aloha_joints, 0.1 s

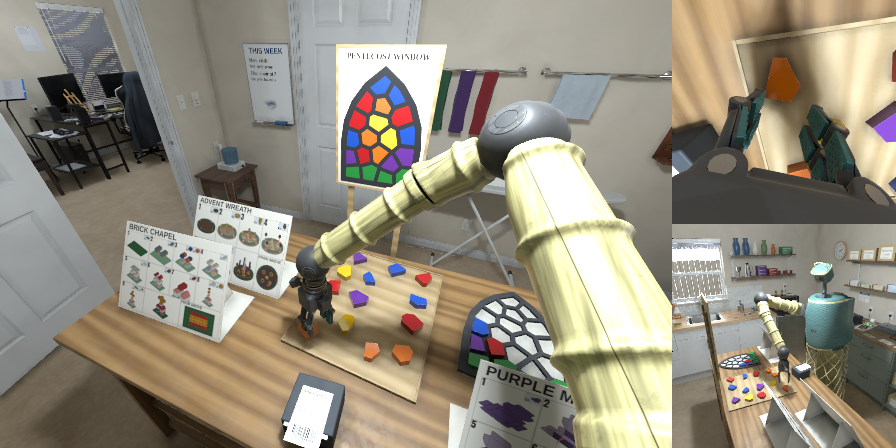R joints 115 9 43 106 -70 -45 37, 658 54 939, 0 -1 -100, 65 -76 0, 56. Torso joints 758. Base. Head 0 33. Camera 139 0 1626, 83 0 -55, 0 -100 0
[2.008, 0.157, 0.751, 1.844, -1.228, -0.791, 0.648, 0.50, 0.758, 0.000, 0.000, 0.000, -0.003, 0.584]

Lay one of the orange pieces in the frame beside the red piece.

[1.984, 0.129, 0.754, 1.813, -1.235, -0.780, 0.659, 0.50, 0.759, 0.000, 0.000, 0.000, -0.001, 0.584]
